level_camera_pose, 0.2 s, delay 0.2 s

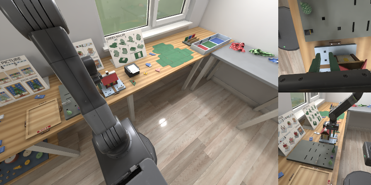R -310 596 508, 1 100 0, -55 0 84, 22. Base. Camera 706, 0 80 60, 100 0 0
R423649377501600500445500584022 B500500500

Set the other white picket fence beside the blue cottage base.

R399649368500600500445500584022
